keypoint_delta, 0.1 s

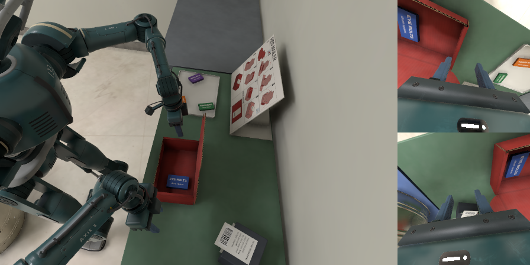R -62 721 229, 34 94 -4, 8 1 100, 50. L -11 744 590, 21 98 0, -7 1 100, 56. Base. Camera 867, 7 79 61, 100 -8 0

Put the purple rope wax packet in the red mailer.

R500500500 L504502549494499505504501506 B500500500
